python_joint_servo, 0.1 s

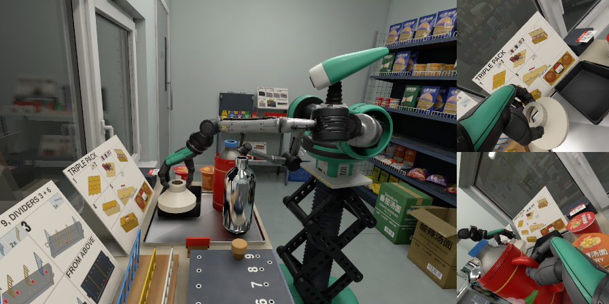R joints -2 17 -7 121 68 -40 38, 466 -46 159, 12 98 -13, 99 -12 0, 0, tips 15 39 125, 21 53 125, 4 54 126, -13 55 122, -27 61 109. L joints 109 36 -111 66 100 -46 9, 679 195 180, 0 0 -100, -94 35 0, 50, tips 15 -16 124, 21 -81 125, 4 -82 125, -13 -75 122, -27 -77 109. Torso joints 280. Base. Camera 702 979 519, -22 -93 -28, -98 21 6
right.servo_j([-0.032, 0.298, -0.122, 2.111, 1.195, -0.697, 0.668])
right.gripper.move(0.000)
right.move_thumb(0.015, 0.039, 0.125)
right.move_index(0.021, 0.053, 0.125)
right.move_middle(0.004, 0.054, 0.126)
right.move_ring(-0.013, 0.055, 0.122)
right.move_little(-0.027, 0.061, 0.109)
left.servo_j([1.896, 0.623, -1.944, 1.153, 1.745, -0.804, 0.164])
left.gripper.move(0.050)
left.move_thumb(0.015, -0.016, 0.124)
left.move_index(0.021, -0.081, 0.125)
left.move_middle(0.004, -0.082, 0.125)
left.move_ring(-0.013, -0.075, 0.122)
left.move_little(-0.027, -0.077, 0.109)
torso.move(0.280)
base.move(0.000, 0.000, 0.000)

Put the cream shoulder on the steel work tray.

right.servo_j([-0.032, 0.299, -0.121, 2.111, 1.197, -0.697, 0.667])
right.move_thumb(0.015, 0.039, 0.124)
right.move_index(0.021, 0.052, 0.125)
right.move_middle(0.004, 0.054, 0.125)
right.move_ring(-0.013, 0.056, 0.122)
left.servo_j([1.772, 0.626, -1.859, 1.084, 1.831, -0.779, -0.116])
left.gripper.move(0.036)
left.move_thumb(0.018, -0.060, 0.108)
left.move_index(0.020, -0.054, 0.119)
left.move_middle(0.004, -0.066, 0.121)
left.move_ring(-0.013, -0.071, 0.121)
